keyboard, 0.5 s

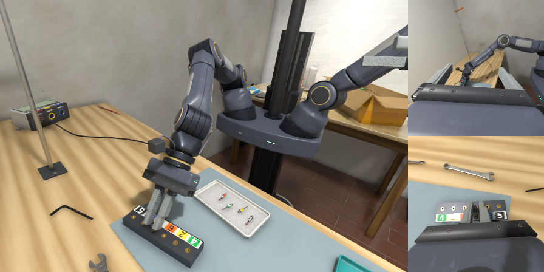R -81 361 313, -31 77 -56, -88 0 48, 14. L 338 16 421, -95 7 30, 30 32 90, 110. Camera 405, 3 45 89, 100 -7 0

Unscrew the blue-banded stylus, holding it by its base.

R> d1 r1 s2 k1 e29
